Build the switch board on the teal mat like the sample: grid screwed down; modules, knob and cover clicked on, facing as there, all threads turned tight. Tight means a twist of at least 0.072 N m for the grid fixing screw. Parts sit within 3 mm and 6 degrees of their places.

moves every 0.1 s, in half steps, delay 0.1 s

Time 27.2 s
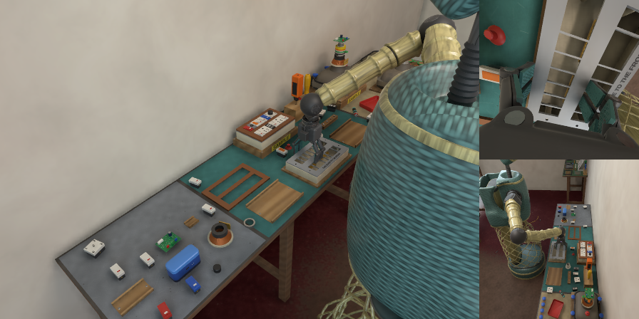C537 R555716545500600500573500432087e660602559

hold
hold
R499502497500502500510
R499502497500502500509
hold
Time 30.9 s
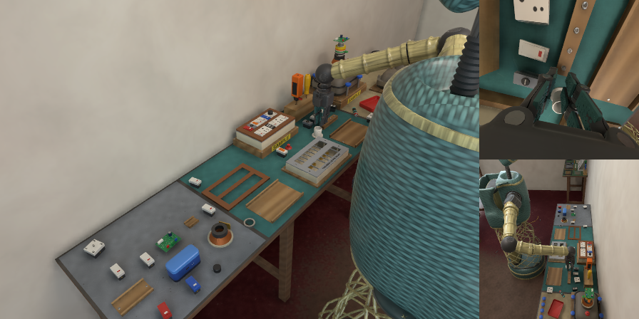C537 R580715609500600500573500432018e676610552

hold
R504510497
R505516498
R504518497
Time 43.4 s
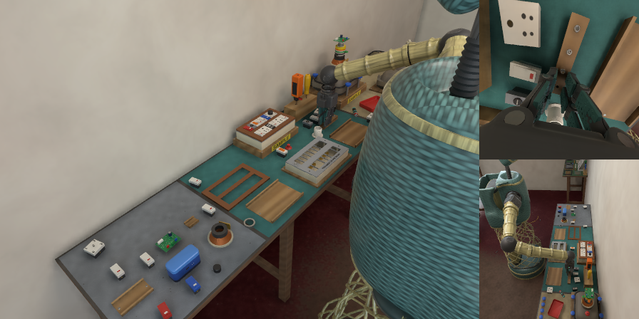C537 R586719614500600500573500432018e676611552

hold
hold
hold
R501496498
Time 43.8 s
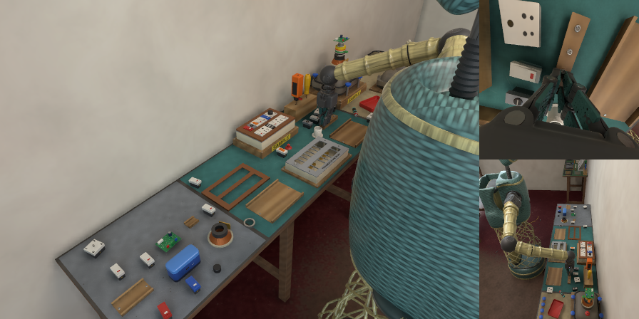C537 R586719614500600500573500432008e676611552

R501476498
R500450496
R497424488
R493410474
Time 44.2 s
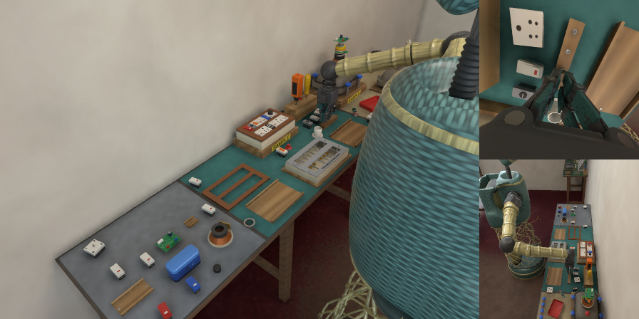C537 R586712614500600500573500432008e679613550

R480428446e522510486
R469458418
R462482399
R460494394
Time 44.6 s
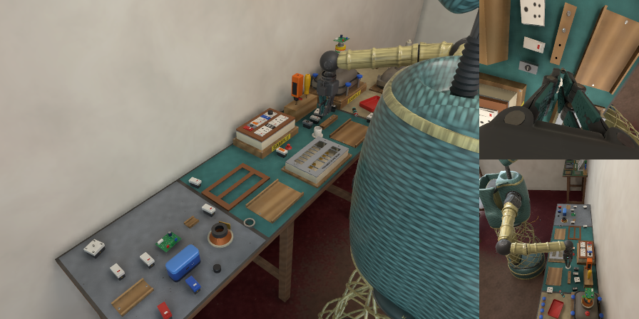C537 R581699602500600501573501432008e685617546

R460498394
R459500396
R459502396
R461504397
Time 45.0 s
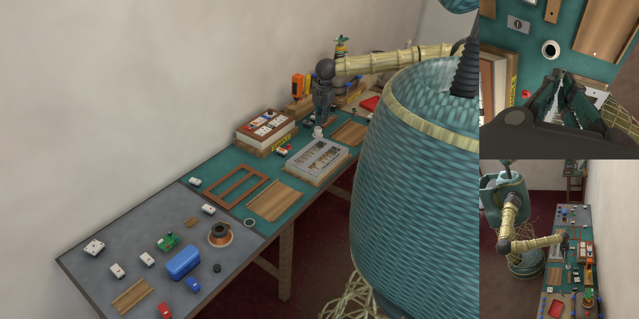C537 R573698580500600501573501432008e685617546

R463504398
R464504400
R465504403
R466504406
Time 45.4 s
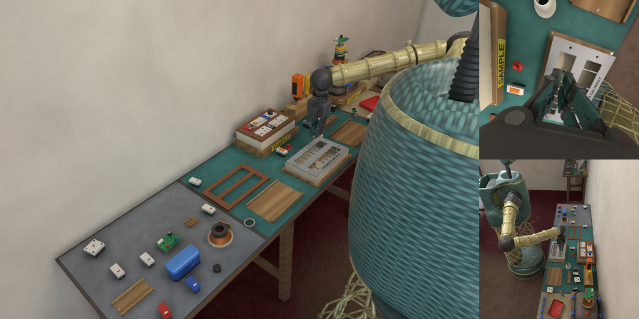C537 R564698557501600501573500432008e681613549

R466506406
R468504406
R468504406
R465504403
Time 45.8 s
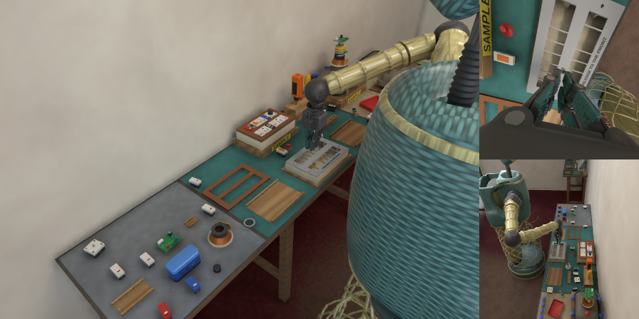C537 R556698536500600501573500432008e670606555

R463504402
R465510407
R475518437
R489524468
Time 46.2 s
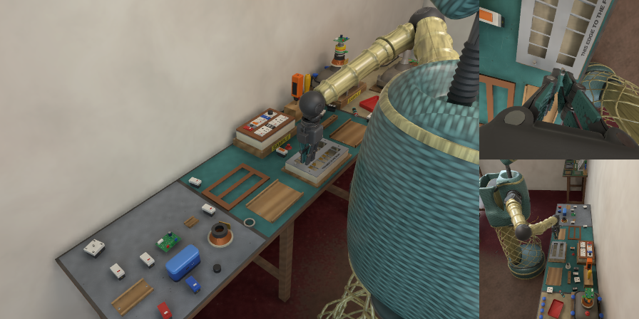C537 R548701515501600501573500432008e647595563

R499518493497502501500
R502510501
R498504499
R497502496
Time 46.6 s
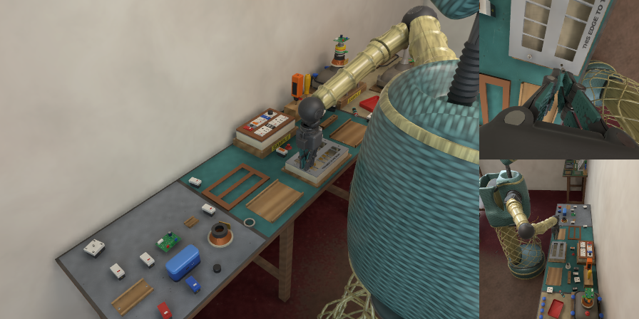C537 R548704515500600500573500431008e645595564

R497502496
R501502498
R502504501
R500504500
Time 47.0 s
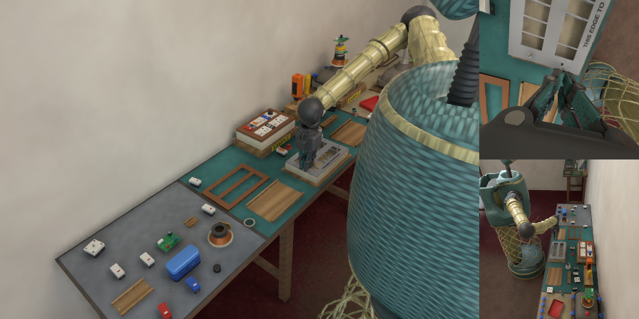C537 R548704515500600500573500431008e644595564

hold
R499500497
hold
hold
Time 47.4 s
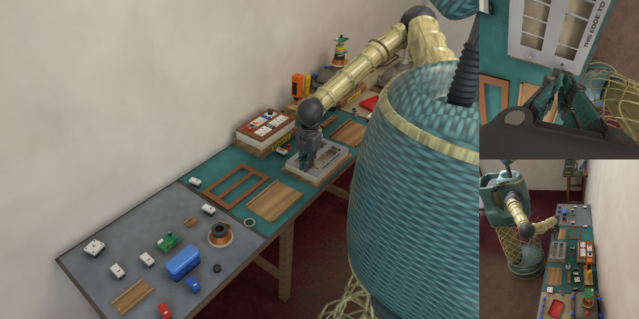C537 R548705514500600500573500431008e644595564

hold
hold
R500500500
R502500505
hold
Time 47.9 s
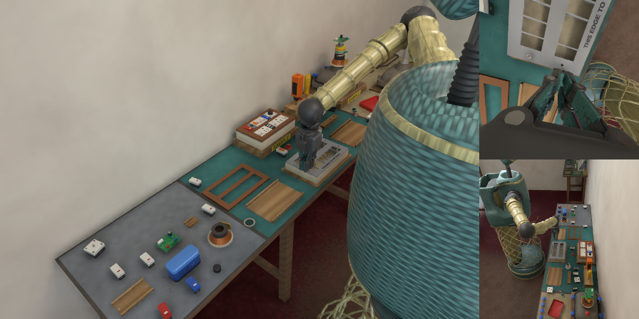C537 R548705515500600500573500431008e644595564

hold
hold
R498512499
R498522499
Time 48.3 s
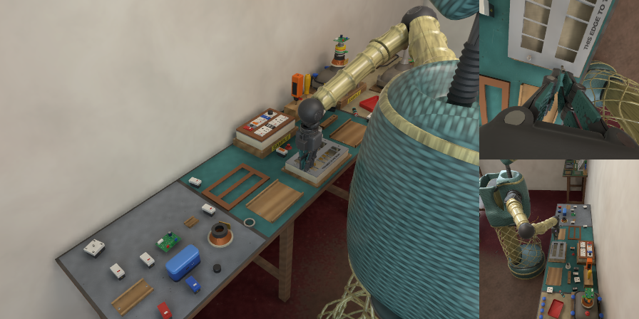C537 R548706515500600500573500431008e644595564

R498522499
R500514500
R500510500
R500512500
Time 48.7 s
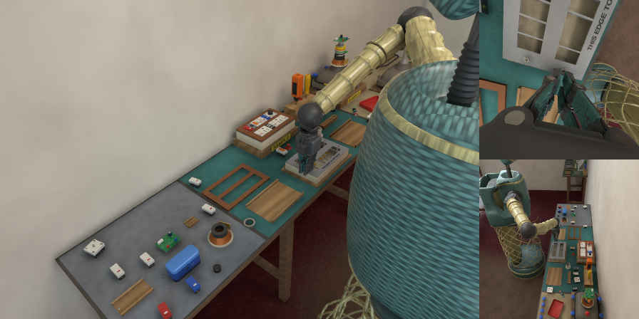C537 R548710516500600500573500431008e642595564

R500512500
R500516500
R500518500
hold
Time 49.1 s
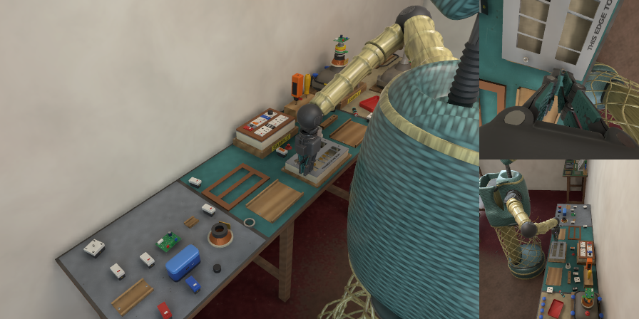C537 R548710515501600502573500431008e640595565

hold
R500504500
R502496501
R502498501
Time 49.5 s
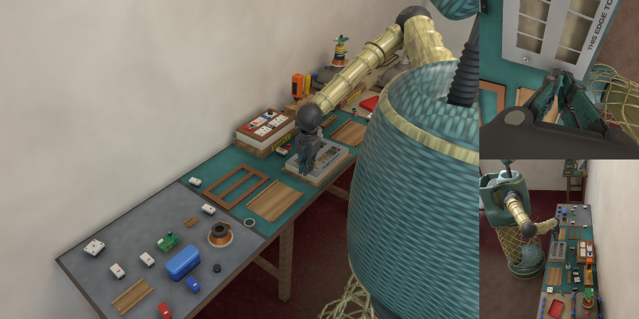C537 R548710515501600501573500431008e640595565

R500506500e506508501
R498512499
R498516499
R500518500
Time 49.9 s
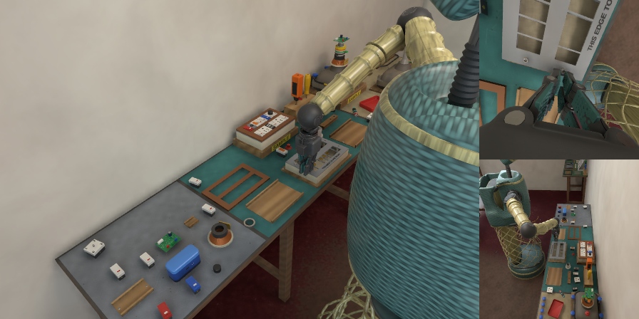C537 R548710516501600501573500431008e641596565

hold
hold
R500506500
R500496500
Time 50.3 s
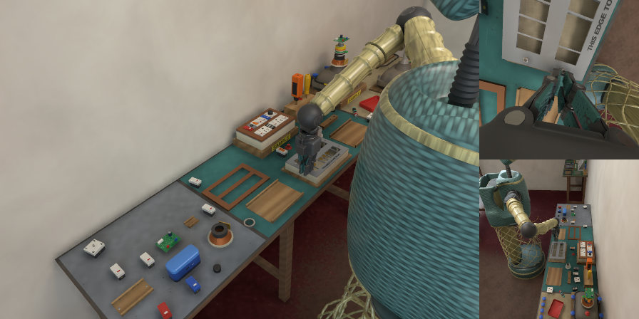C537 R548710516501600502573500431008e641596565

R498498499
R497506496
R497512496
R499516497
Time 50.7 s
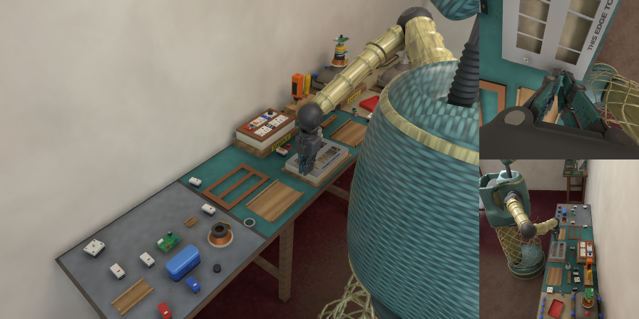C537 R548710515501600501573500431008e641596565

R501518498
hold
hold
R500504500
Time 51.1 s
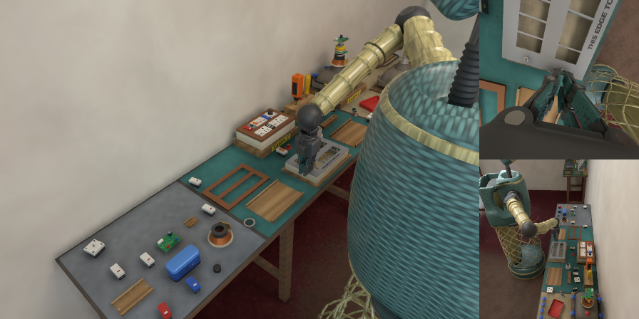C537 R548710515501600502573501431008e640595565

R500496500
R502498501
R500506500
R498512499
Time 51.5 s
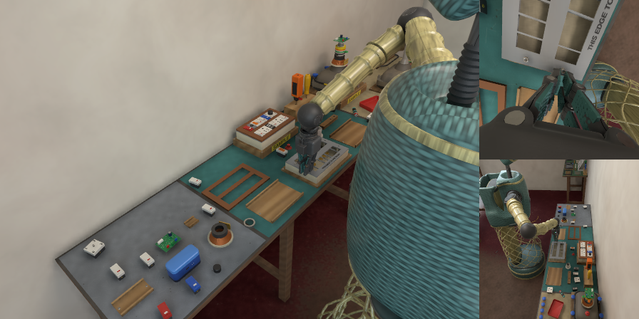C537 R548710516500600500573500431008e642596565

R498516499
R499518502
hold
hold
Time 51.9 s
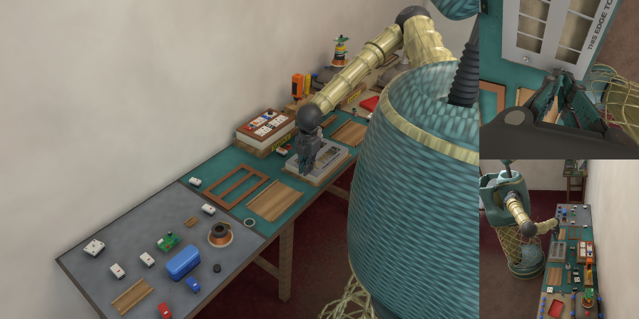C537 R548710515501600501573500431008e640595565

R500504500
R502496501
R503498499
R502506496
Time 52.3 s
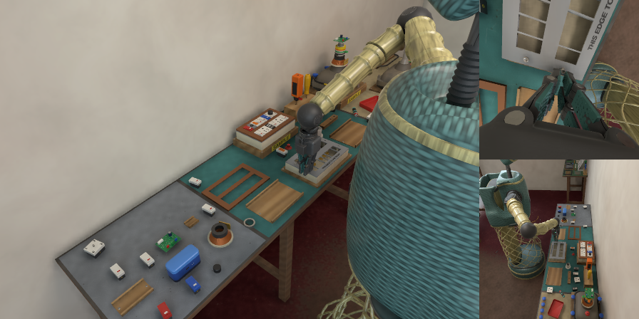C537 R548710516500600500573500431008e642596564

R499512497
R499516497
hold
R502516501
